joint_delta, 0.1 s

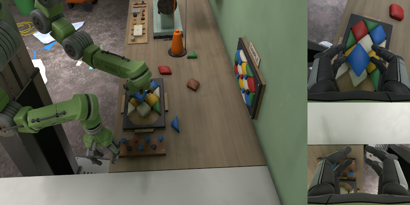R joints 0 -47 49 110 130 135 -59, 319 -196 871, 10 0 -100, -98 -16 -10, 34, tips 18 -25 146, 18 25 147, -18 25 147, -18 -25 147. L joints -24 -35 83 43 86 155 -24, 356 187 867, -20 55 -81, 91 40 4, 60, tips 18 38 147, 18 -38 147, -18 -38 146, -18 38 146. Torso joints 737. Base. Camera 643 -774 1704, -17 72 -68, 98 17 -6

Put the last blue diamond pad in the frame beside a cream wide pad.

R501503493500506493504500t500500500i500500500m500499499r500500500 L401560478439510505518501t500500500i500500500m500505499r500495499 T503 B500500500
